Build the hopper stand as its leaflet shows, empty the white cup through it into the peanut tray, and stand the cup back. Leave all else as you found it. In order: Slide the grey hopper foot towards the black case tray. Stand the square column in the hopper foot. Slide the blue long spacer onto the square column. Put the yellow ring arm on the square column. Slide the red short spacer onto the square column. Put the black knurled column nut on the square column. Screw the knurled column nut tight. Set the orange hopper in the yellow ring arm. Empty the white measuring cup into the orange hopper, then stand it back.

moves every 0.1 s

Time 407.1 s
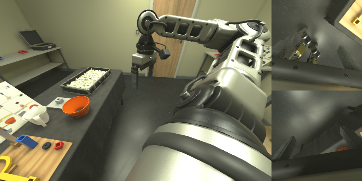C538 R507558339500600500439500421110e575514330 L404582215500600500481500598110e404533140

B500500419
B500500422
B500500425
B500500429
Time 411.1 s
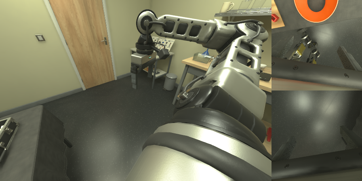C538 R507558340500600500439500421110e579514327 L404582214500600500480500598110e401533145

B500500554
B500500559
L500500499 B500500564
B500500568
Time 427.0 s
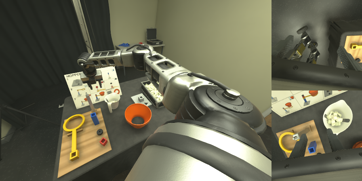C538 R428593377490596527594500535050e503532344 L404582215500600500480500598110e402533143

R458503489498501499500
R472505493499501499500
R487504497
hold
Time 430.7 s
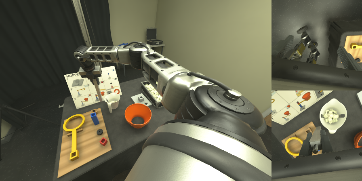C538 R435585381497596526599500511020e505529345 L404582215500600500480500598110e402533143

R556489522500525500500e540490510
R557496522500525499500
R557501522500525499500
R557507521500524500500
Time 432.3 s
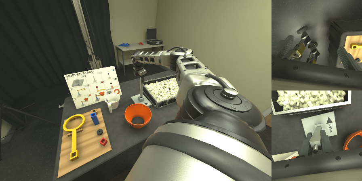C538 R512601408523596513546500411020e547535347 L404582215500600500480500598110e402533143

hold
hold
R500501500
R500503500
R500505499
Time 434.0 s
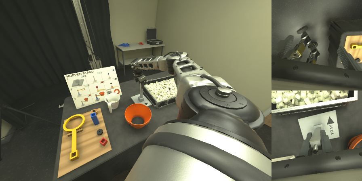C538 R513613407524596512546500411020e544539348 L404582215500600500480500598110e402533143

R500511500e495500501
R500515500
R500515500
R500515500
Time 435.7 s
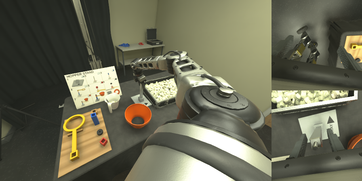C538 R512613407523596513546501411050e544538348 L404582215500600500480500598110e402533143

hold
R501502500
hold
hold
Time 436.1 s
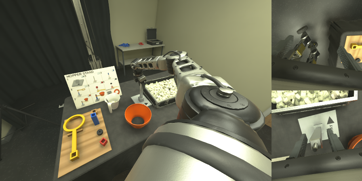C538 R512613407523596512546500411050e544538348 L404582215500600500480500598110e402533143

hold
R496488498
R490477494501498500500
R478475486502491502500
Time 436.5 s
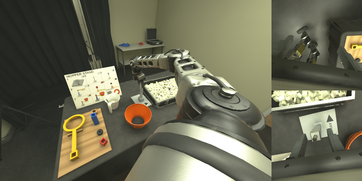C538 R509607406523596514548501412050e545537348 L404582215500600500480500598110e402533143

R466480477502483503503
R456486470503477503500
R453492465505474503500
R453498462505473503500
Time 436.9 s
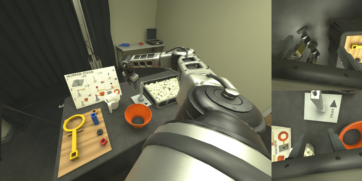C538 R491602392511596526575509434053e548535347 L404582215500600500480500598110e402533143

R454502461506473503504
R455506460507473502500e489499503
R455508459508474501500e482500505
R456510460509474500500e476501504
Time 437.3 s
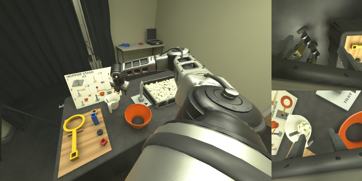C538 R471604375497592538594516470057e544534348 L404582215500600500480500598110e402532143

R457513460509475499503
R457514460510475498500
R458515460511475498500
R457515461512476497500e457507499
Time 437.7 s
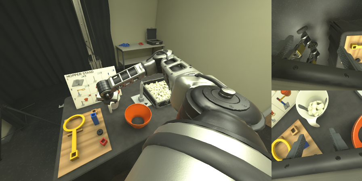C538 R453610358483586549599514509060e530537349 L404582215500600500480500598110e402533143

R456515462513476497500e451509495
R456515463514477496500e449510491
R459515466513479496500e451512487
R467511474511484497500e461510487
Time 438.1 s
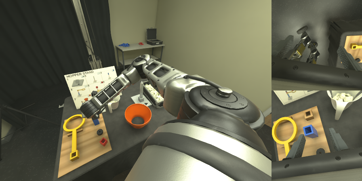C538 R435617343471577557591503541060e508541346 L404582215500600500480500598110e402533143

R477507483508489498500e474506490
R488503491
R496501497501498500500
hold
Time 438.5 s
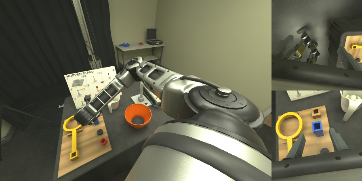C538 R430618340468574559588500548060e501543343 L404582215500600500480500598110e402533143

hold
R498510505
R495519511499501500500
R492526514
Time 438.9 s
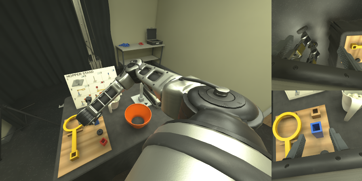C538 R429623343468574559588500547060e500545342 L404582215500600500480500598110e402533143

R491527515
R492525515
R493521513
R495516510e493507495
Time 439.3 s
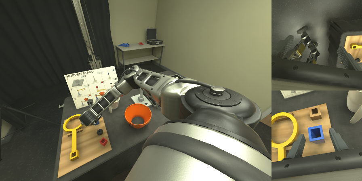C538 R426633349468574559588500547060e498552340 L404582215500600500480500598110e402533143

R496512507
R497506504
hold
hold
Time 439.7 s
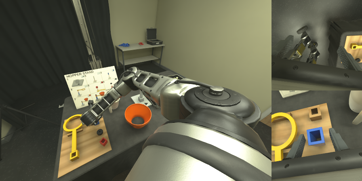C538 R425636350468574559588500547060e497553339 L404582215500600500480500598110e402533143

R500500500500500500460
R500500500500500500460
R500500500500500500460
R500500500500500500490
R500498500500500500490
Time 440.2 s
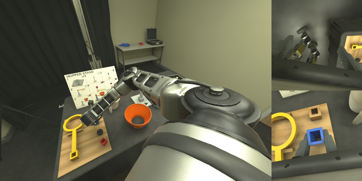C538 R425636350468574559588500547032e497553339 L404582215500600500480500598110e402533143

R500490500500500500490
R500481500
R500477501
R500480500
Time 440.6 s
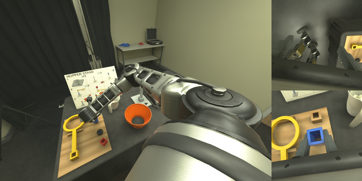C538 R425628350468574559588500547032e498549341 L404582215500600500480500598110e402533143

R500488500
hold
hold
R500500500
R501498500500501500500
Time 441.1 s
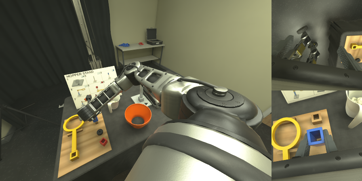C538 R425626350468574559588500547032e499548341 L404582215500600500480500598110e402533143

R507489504500505500500
R514477509500509500500
R525466515500515500500e515481509
R534458521500521500500e519477510
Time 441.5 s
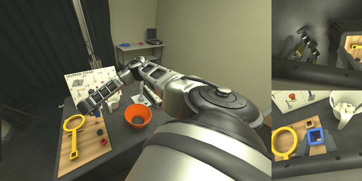C538 R433615355478574563595500532032e503543344 L404582215500600500480500598110e402533143

R540456524500524500500e523476510
R543457526500525500500
R545460528500525499500
R546462529500525499500
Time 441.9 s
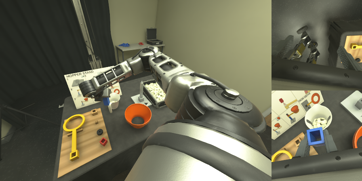C538 R451597366502575567600500496032e514534348 L404582215500600500480500598110e402533143

R548465530500525500500
R549467530500525500500
R549470531501524499500e529489502
R550473532501524499500e526489500 Le499501500
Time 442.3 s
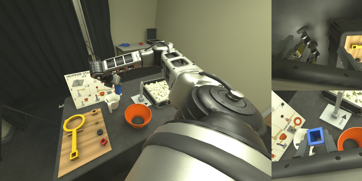C538 R472584379525574562592500462032e527530349 L404583215500600500480500598110e402533143

R551476533500525500500
R551479534500525500500
R551481535500524499500
R551486535500524499500
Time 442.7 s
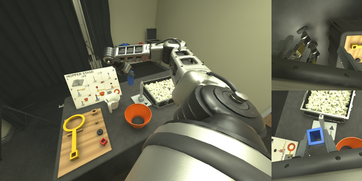C538 R494575394546575548572500431032e537527349 L404582215500600500480500598110e402533143

R549493535501523500500
R546500533501522500500
R535506527501518499500
R523508519500512499500
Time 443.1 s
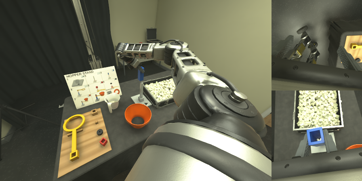C538 R511576406558574532549500413032e539529348 L404582215500600500480500598110e402533143

R510506510500505500500
R503502503501501500500
R500500500501500500500
hold
hold
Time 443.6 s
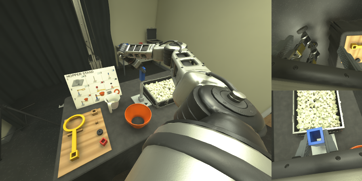C538 R513577408559574531546500411032e539529349 L404582215500600500480500598110e402533143

R499505500
R499510501
R499512501
R500511500499500500500e498500500
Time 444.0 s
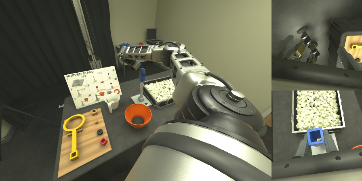C538 R513580408559574531546500411032e538531349 L404582215500600500480500598110e402533143

R500509499
R499507500
R500508500
R500508500
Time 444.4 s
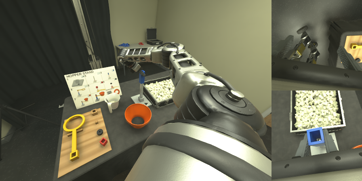C538 R513584408559574531546499411032e537531349 L404582215500600500480500598110e402533143

R500505500
hold
hold
R500511500
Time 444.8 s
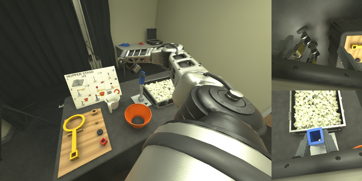C538 R513585408560574530546499411032e537531349 L404582215500600500480500598110e402533143

R500523500
R500532500
R499536500
R499537500
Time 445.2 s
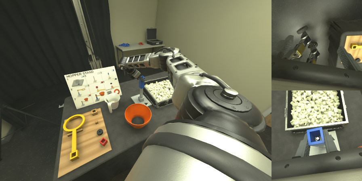C538 R513598408560574530546499411032e535536349 L404582215500600500480500598110e402533143

R500537500
R500538500
R500537501
R500534501
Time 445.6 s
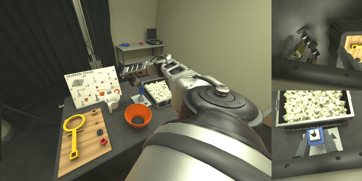C538 R513614408559574530546499411032e530543349 L404582215500600500480500598110e402533143

R499529500
R499522500
R500514500
R500506501
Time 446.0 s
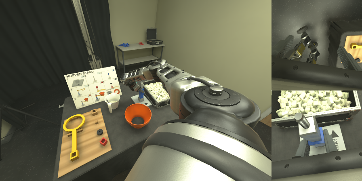C538 R513624408559574531546499411032e527548348 L404582215500600500480500598110e402533143

R500502501501500500500
hold
hold
R500501501500500500528
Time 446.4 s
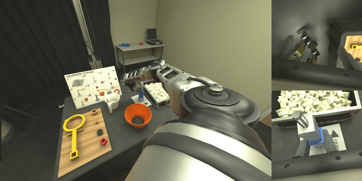C538 R513624408559574531546500411032e527548348 L404582215500600500480500598110e402533143

hold
R500501500
hold
hold
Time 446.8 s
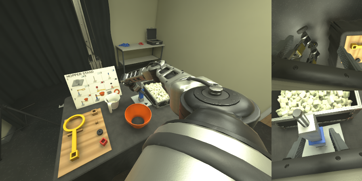C538 R513624408559574531546500411060e526548348 L404582215500600500480500598110e402533143

hold
R490494494
R478488488499499500500
R466486479496496501500e491489501
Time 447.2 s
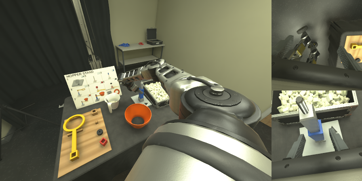C538 R506621404559575531548499412060e525547348 L404582215500600500480500598110e402533143

R461489471493493501500e489489501
R457495462489489502500
R455500456485485502500
R455504452484483503500
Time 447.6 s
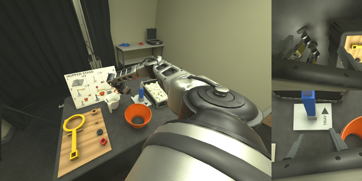C538 R488619388551581527563486424060e521544348 L404582215500600500480500598110e402533143

R456505451485483503500
R457506450486483503500
R457507449486482504500
R458508449486481505500
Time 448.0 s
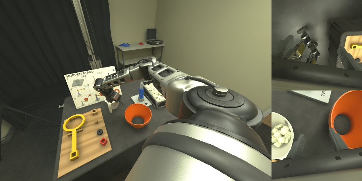C538 R469622366540589522582476447060e515545347 L404582215500600500480500598110e402533143

R458508449487481505500e478503494
R458508449488481505500
R458508449488481505500
R459509448489480505500
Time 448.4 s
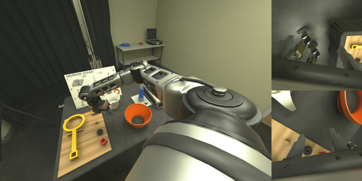C538 R451625344528595515594476477060e504547344 L404582215500600500480500598110e402533143

R459509448490480506500
R459510448490480507500
R459511449491480507500
R460512448492480507500
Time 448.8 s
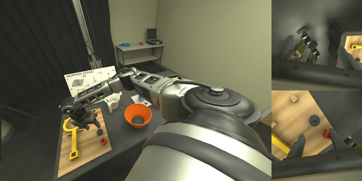C538 R434630322515598508598484510060e493552337 L404582215500600500480500598110e402533143

R460512448493479507500
R461512449493479508500
R463512452494481508500
R471511462496485507500
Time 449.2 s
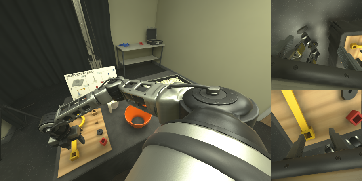C538 R418635301503600502592496539060e481557326 L404582215500600500480500598110e402533143

R479508474497489505500
R490505487
R497501496
hold
hold
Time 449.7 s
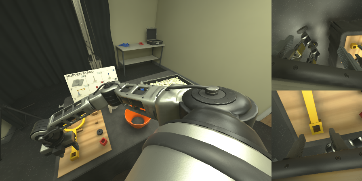C538 R414636296500600500589500545060e477559321 L404582215500600500480500598110e402533143

hold
hold
R500512500500499500500
R500525500
R500531499500499500500
